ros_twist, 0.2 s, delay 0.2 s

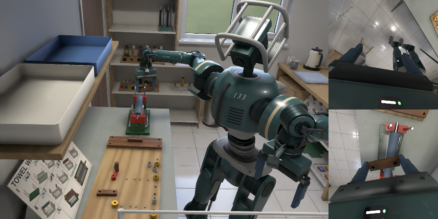R 169 -582 252, 1 3 -100, 98 -18 1, 83. L 298 388 371, 0 0 -100, 0 -100 0, 110. Base. Camera 864 690 887, -48 -74 -47, -85 53 4

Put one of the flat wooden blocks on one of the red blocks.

right_twist: {linear: {x: -0.067, y: -0.226, z: -0.018}, angular: {x: -0.03, y: 0.04, z: -0.48}}
right_gripper: {position: 0.073}
left_twist: {linear: {x: 0.000, y: 0.000, z: 0.000}, angular: {x: 0.00, y: 0.00, z: 0.00}}
left_gripper: {position: 0.110}
cmd_vel: {linear: {x: 0.000, y: 0.000}, angular: {z: 0.00}}
